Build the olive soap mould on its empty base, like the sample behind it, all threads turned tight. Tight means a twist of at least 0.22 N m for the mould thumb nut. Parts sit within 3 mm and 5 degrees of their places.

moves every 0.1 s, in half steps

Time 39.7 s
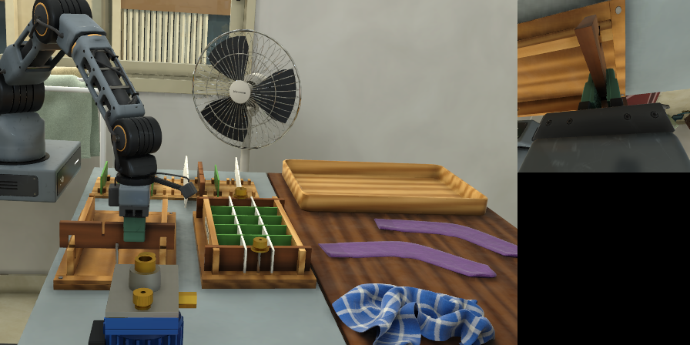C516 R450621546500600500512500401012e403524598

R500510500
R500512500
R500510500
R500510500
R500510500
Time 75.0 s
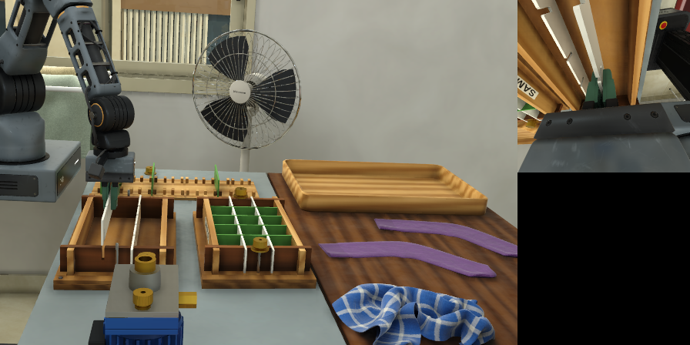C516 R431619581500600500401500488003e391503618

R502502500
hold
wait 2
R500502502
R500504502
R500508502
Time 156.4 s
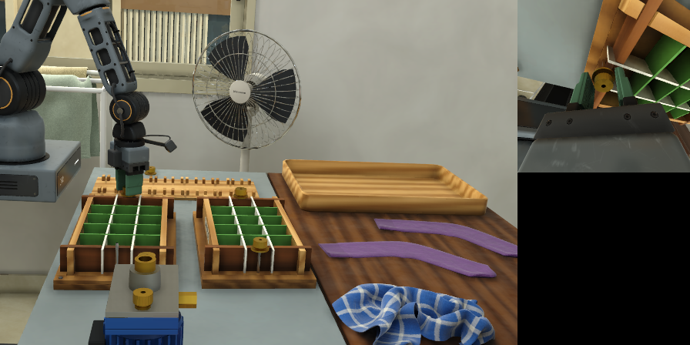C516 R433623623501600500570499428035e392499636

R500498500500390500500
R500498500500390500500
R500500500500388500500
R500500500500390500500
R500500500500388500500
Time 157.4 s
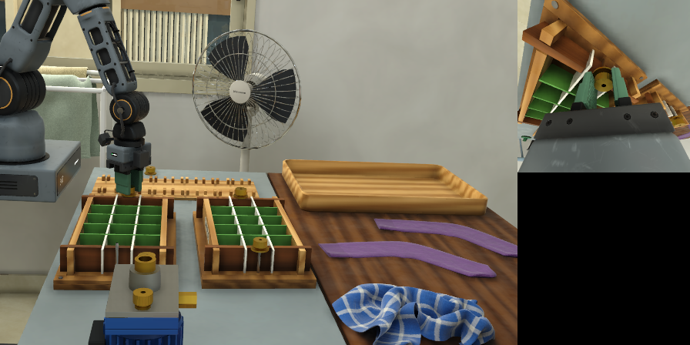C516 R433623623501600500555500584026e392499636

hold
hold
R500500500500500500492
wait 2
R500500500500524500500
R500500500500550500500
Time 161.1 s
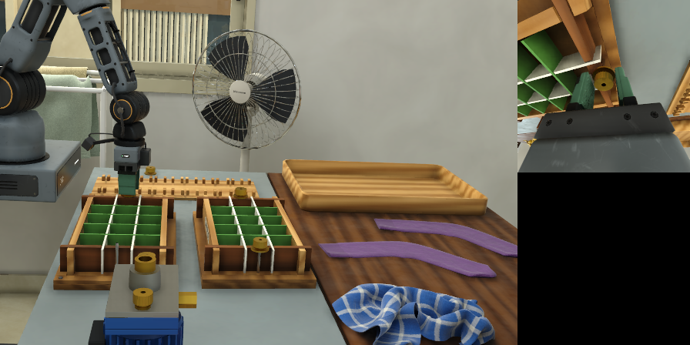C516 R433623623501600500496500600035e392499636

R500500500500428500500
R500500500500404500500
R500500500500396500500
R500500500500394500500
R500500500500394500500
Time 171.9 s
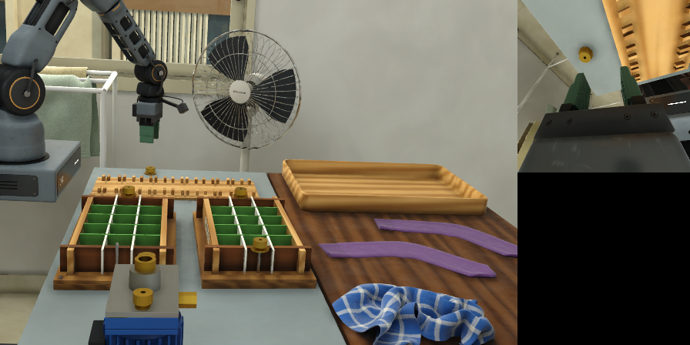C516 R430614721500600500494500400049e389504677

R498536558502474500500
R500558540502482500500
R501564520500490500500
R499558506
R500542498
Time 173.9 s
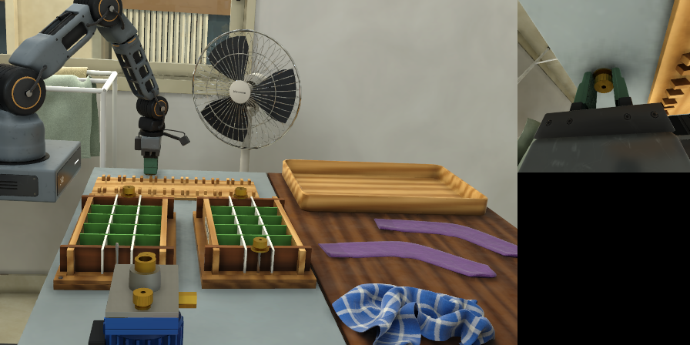C516 R430641730500600501508501400027e399521693

hold
hold
R500488500
R500474500500500500490
R500450498
R500428498
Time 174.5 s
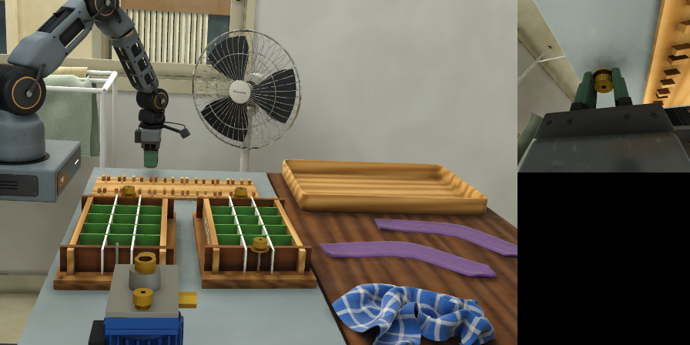C516 R430633730500600501509501400027e397517691

R499408496500498500500
R500404488500496500500
R503418466500490500500
R505440440498484500500
R506468414498476502500
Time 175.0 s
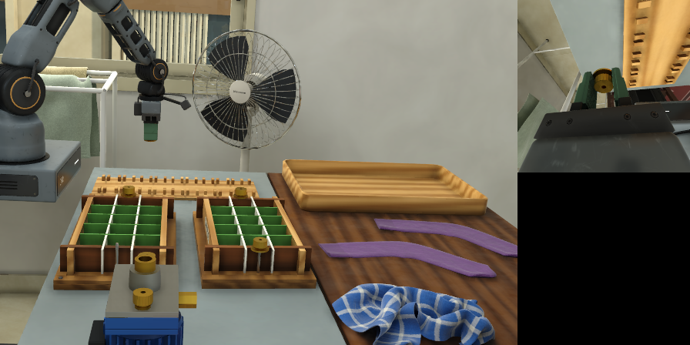C516 R430613720501600501518501402027e389504677

R507488398500470502500
R507500392500468500500
R507502392498468500500
R508500390498468500500
R510500390500468500500
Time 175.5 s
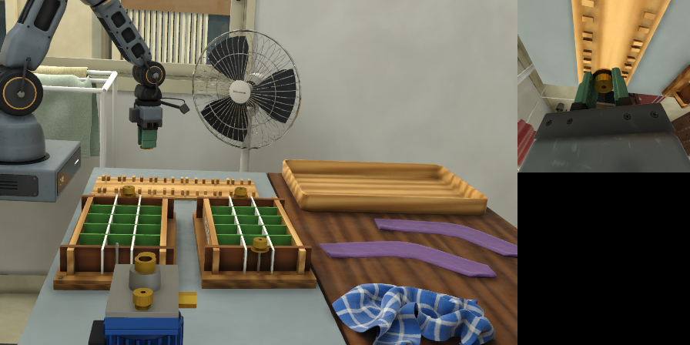C516 R432612694500600501544501410027e386498663

R510502390500468500500
R509502392498468500500
R508500390498468500500
R508500390498468500500
R510500390498468500500
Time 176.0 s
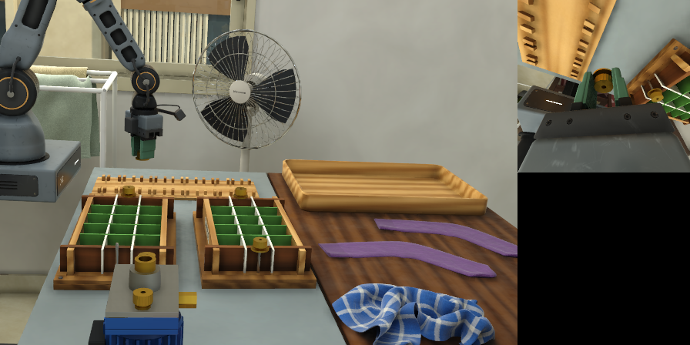C516 R434612662500600501571501429027e384495652

R510502390498468500500
R510502390498468500500
R508500390500466500500
R507500392500468500500
R510500390498468500500
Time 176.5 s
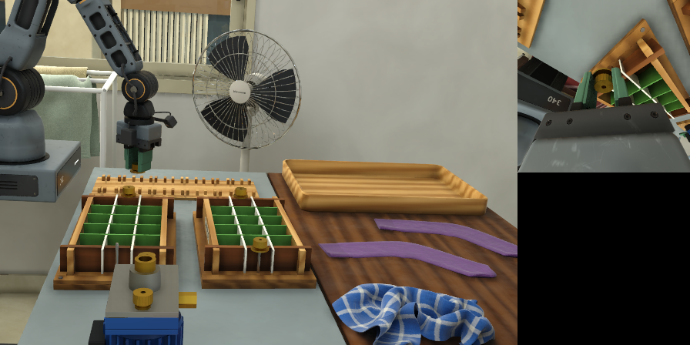C516 R436612632500600501588501453027e385495642

R510500388498468500500
R510500388498468500500
R508502388498466500500
R510502388498466500500
R510500390500468500500
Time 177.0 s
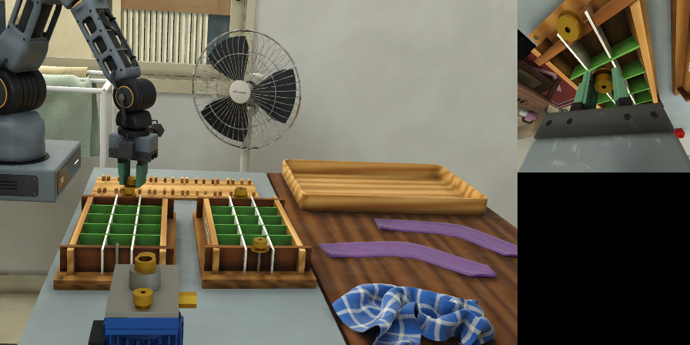C516 R438612606500600500598500480027e389498631

R510500390500468500500
R508500388498468498500
R510502388498468498500
R510502388498468500500
R510500388498468500500
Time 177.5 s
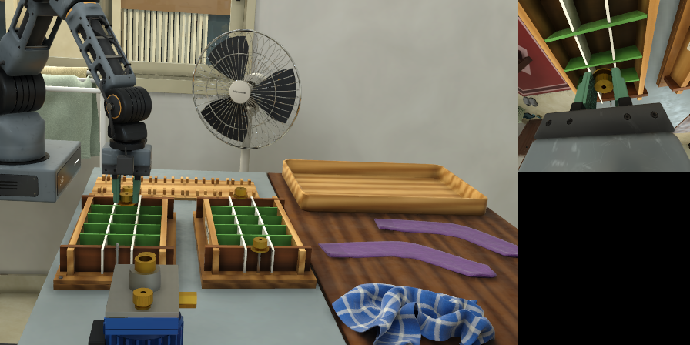C516 R441612573500600500599500513027e393505617

R508500388500468500500
R508500390500468500500
R509502396498470500500
R507506406498472498500
R506520430498480498500
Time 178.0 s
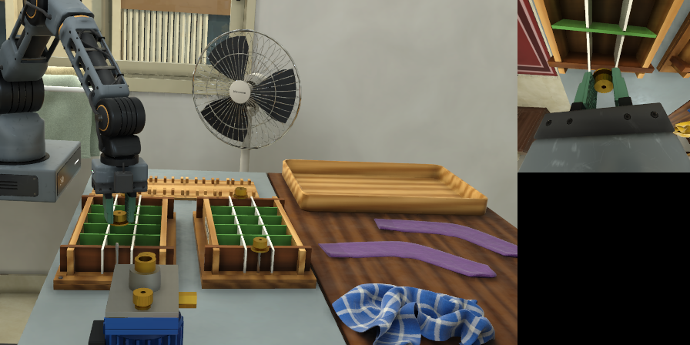C516 R443613546501600500592499539027e397516602

R505532454500488500500
R503530478500494500500
R501522492
R500510500
hold
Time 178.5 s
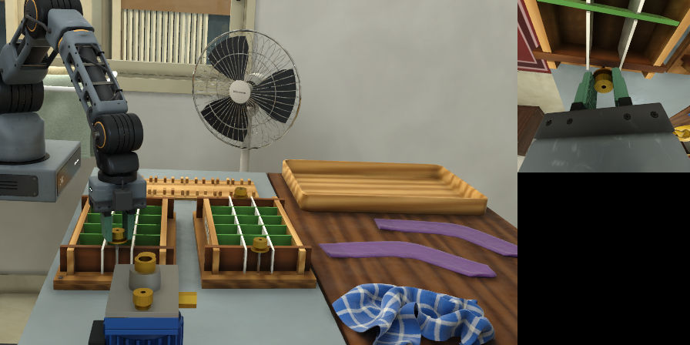C516 R443619542501600500590499543027e399522597

hold
R500500500
hold
R500502500
R500504502498500500500
R500506502
R500506500
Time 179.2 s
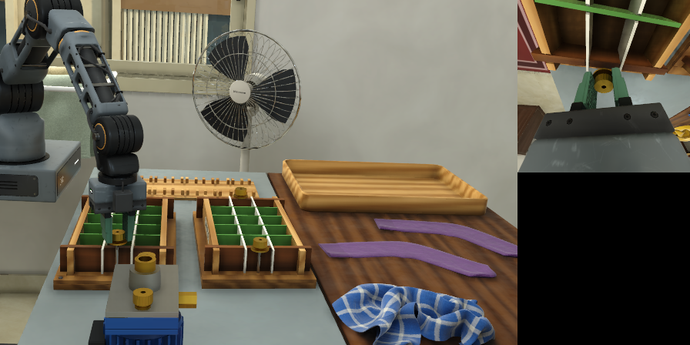C516 R443620542501600499590499543027e399522597

R500508500
R500508500
R500508500
R500508500
R500508500
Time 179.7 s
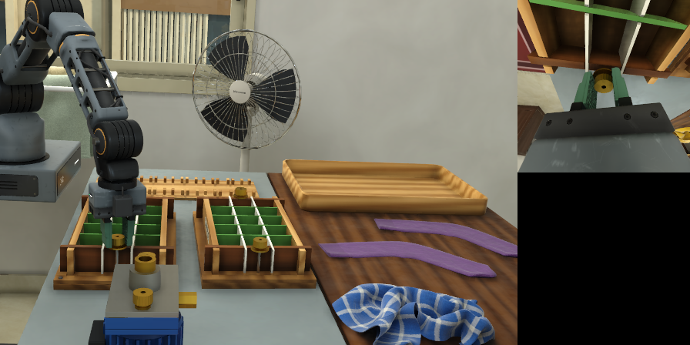C516 R443622542501600499590499543027e399523596

R500508500
hold
hold
R500506500500522500500
R500506500500550500500
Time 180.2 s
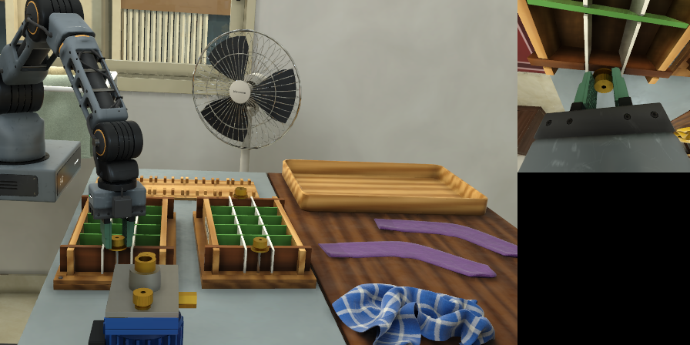C516 R443623542501600499593499537027e399524596

R500506500500578500500
R500506500500600500500
R500506500500610500500
R500506500500612500500
R500506500500612500500
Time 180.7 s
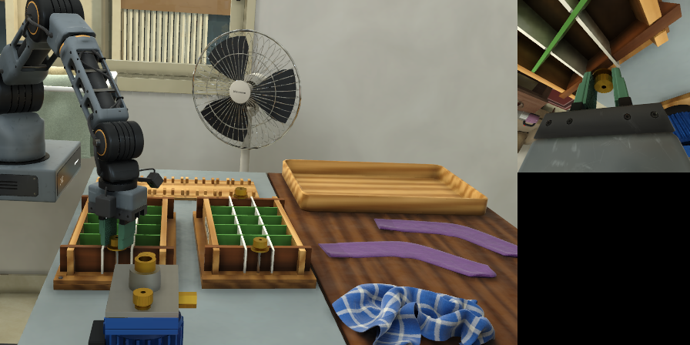C516 R443623542501600499592499461027e400524596

R500506500500612500500
R500506500500614500500
R500506502500614500500
R500506502500612500500
R498506502500614500500
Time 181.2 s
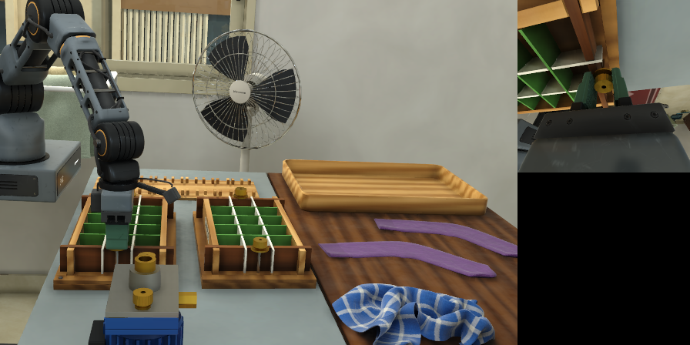C516 R443623542500600499502499400027e400524596

R498506502500612500500
R498506502500612500500
R498506502500614500500
R500506502500614500500
R499506504500612500500
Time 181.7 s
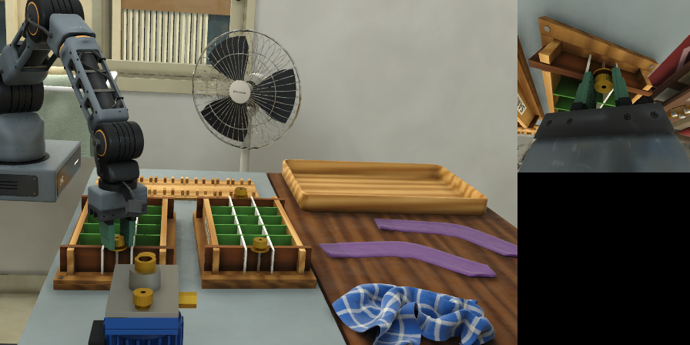C516 R443623541500600499415500448027e400524596

R499506504500612500500
R499506504500612500500
R499506504500612500500
R499506504500614498500
R499506504500612498500
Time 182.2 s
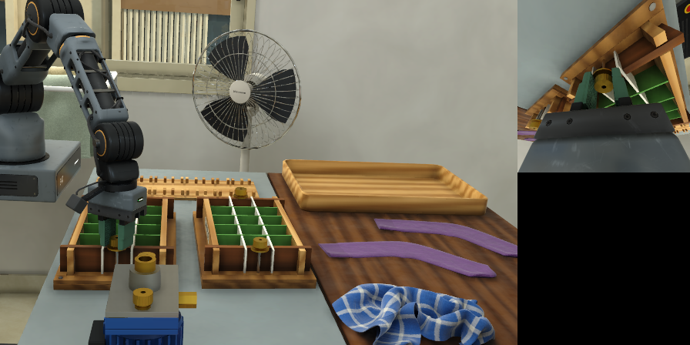C516 R443623541501600499411501546027e400524596

R502506502500614500500
R502506502502612500500
R502506502500614498500
R502504502500614500500
R502504502500612500500
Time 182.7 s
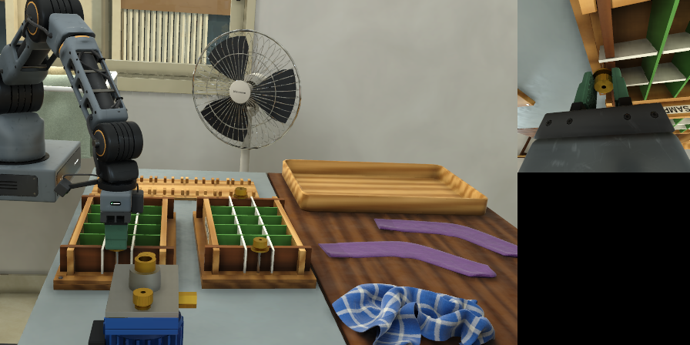C516 R443623542500600499496501600027e400524596

R502506502500608500510
R502506502500590500508
R502504502500562500500
R502502500500520500500
R502500500500482500500
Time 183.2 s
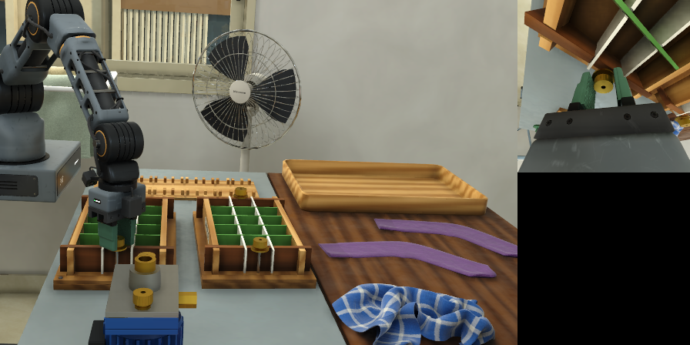C516 R443623542500600500558500582035e400524596

R500498500500458500500
R500500502500444500500
R500500500500422500500
R500500500500400500500
R500500500500392500500
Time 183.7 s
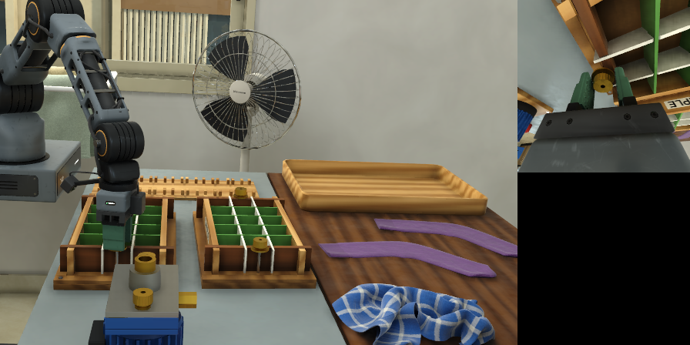C516 R443623542500600499498501600035e400524596

R500500500500392500500
R500500500500390500500
R500500500500390500500
R500500500502388500500
R500500500502390500500
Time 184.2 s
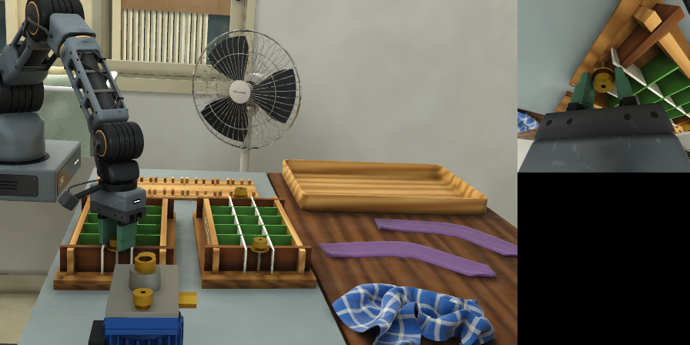C516 R443623542501600500413501550035e400524596

R500500500500390500500
R500500500500388500500
R500500500500388500500
R500500500500390500500
R500500500500388500500
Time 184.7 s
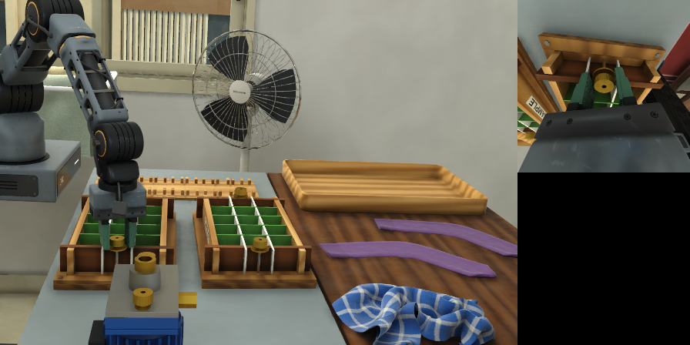C516 R443623542501600500413500451035e400524596

R500500500500390500500
R500500500500388500500
R500500500500390500500
R500500500500390500500
R500500500500390500500
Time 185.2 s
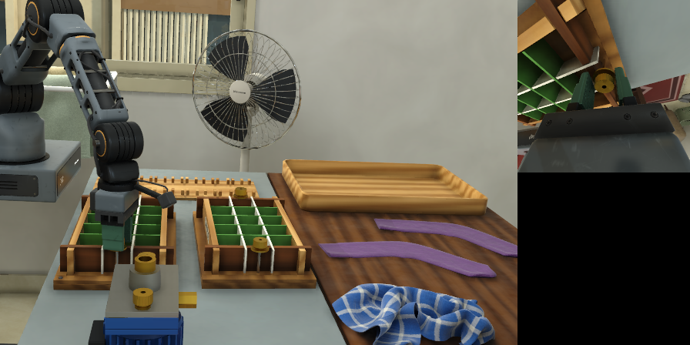C516 R443623542501600500498500400035e400524596

R500500500500388500500
R500500500500388500500
R500500500500388500500
R500500500500390500500
R500500502500390500500
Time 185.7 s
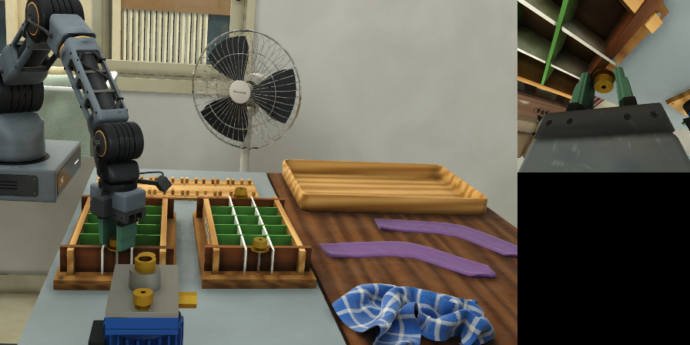C516 R443623542500600500586500448035e400524596

R500500502500394500485
R500500500500412500500
R500500500500438500500
R500500500500466500500
hold
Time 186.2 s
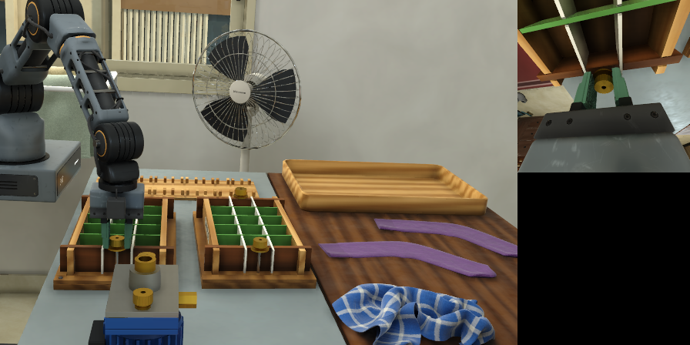C516 R443623542500600500599500515027e400524596

hold
hold
R500500500500500500490
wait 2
R500500500500522500500
R500500500500548500500
R500500500498574500500
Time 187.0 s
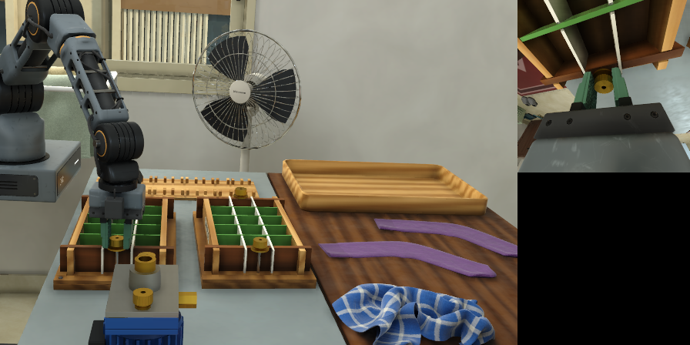C516 R443623542500600500600500499027e400524596

R500500500498594500500
R500500500500604500500
R500500500500606500500
R500500500500604500500
R498500500500604500500
